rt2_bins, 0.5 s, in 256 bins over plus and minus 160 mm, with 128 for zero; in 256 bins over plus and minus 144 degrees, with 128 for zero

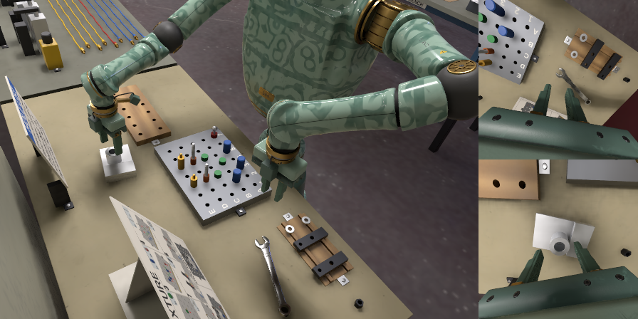R 545 -218 941, 1 -1 -100, -8 100 -1, 60. L 386 254 1049, -1 1 -100, -8 100 1, 28. Base. Camera 871 563 1681, -54 -47 -69, -72 68 10

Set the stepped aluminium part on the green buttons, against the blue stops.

0 128 131 100 128 128 128 116 128 128 128 128 128 128 189 128 128 128
